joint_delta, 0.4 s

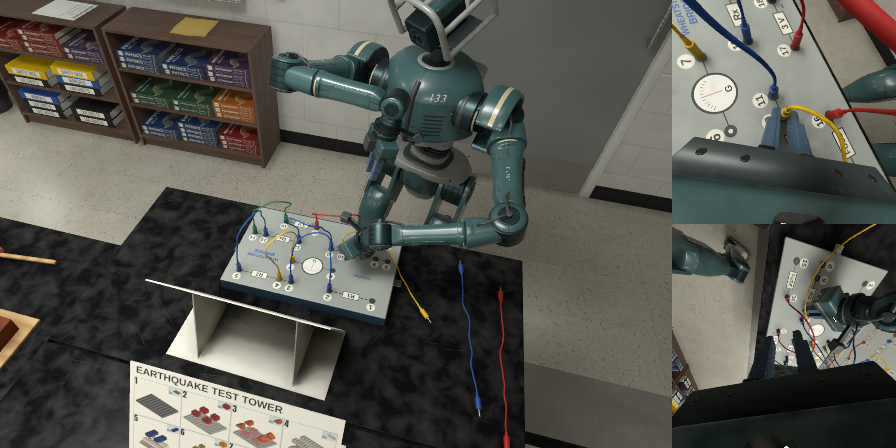R joints 110 12 -87 114 -76 98 -35, 323 -4 1081, 14 -14 -98, 68 73 0, 26. L joints 74 30 -95 91 -73 51 123, 432 -10 866, -16 -60 -79, -97 26 0, 11. Torso joints 407. Base. Camera 1158 445 1883, -57 -38 -73, -58 82 2

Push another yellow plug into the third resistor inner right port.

R499501500498500500497500 L489493494487493493493489
